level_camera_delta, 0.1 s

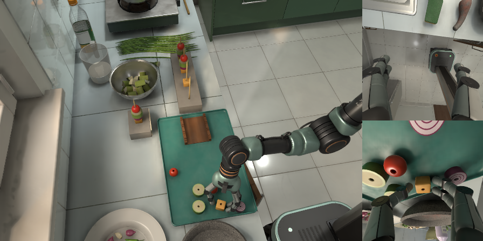R 106 987 334, -11 93 -36, 95 0 -30, 39, tips 0 -29 145, 12 27 147, -12 27 147. L 362 736 -131, 0 100 0, -23 0 97, 126, tips 0 75 145, 12 -74 147, -12 -74 147. Base. Camera 1014, -2 82 57, 100 3 0

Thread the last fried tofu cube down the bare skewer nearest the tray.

R500499500500500500498t500502500i500498500m500497500 L500500500 B500500500
